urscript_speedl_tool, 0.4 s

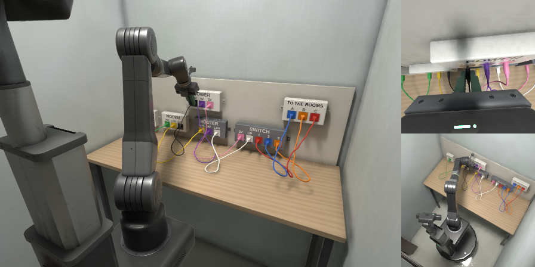R -52 313 1148, 22 88 42, 89 0 -46, 11. Base. Camera 555, -1 39 92, 100 2 0

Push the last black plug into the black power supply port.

speedl(in_tool([0.027, 0.001, 0.011, 0.00, 0.01, 0.00]), a=5)
rq_move(254)
set_base([-0.001, 0.000, 0.000])
